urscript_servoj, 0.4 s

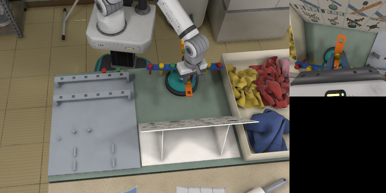R joints -46 29 86 0 65 19, 462 415 178, 0 1 -100, 44 -90 -1, 21. Torso joints 470. Camera 1157 313 1208, -50 -6 -87, -13 99 1
servoj([-0.7987, 0.5009, 1.5031, 0.0053, 1.1338, 0.3373])
rq_move(207)
set_torso([0.470])

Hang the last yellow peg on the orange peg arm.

servoj([-0.8006, 0.4978, 1.5088, -0.0006, 1.1249, 0.3418])
rq_move(182)
